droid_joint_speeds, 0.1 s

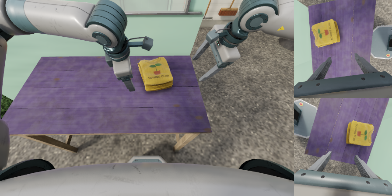R joints 91 57 -82 129 -95 84 -28, 527 -230 254, 23 16 -96, 95 18 26, 95. L joints 95 29 -86 135 81 -93 25, 472 70 255, 27 -5 -96, -95 -18 -26, 95. Torso joints 740. Base. Head 0 58. Camera 125 -1 651, 53 0 -85, 0 -100 0

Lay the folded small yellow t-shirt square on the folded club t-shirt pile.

[0.11, 0.06, 0.04, 0.02, 0.23, 0.13, 0.07, 0.15, 0.09, 0.40, 0.11, 0.08, 0.31, 0.05, -0.42, 0.15, -0.008, 0.000, 0.000, 0.00, 0.00, 0.00]
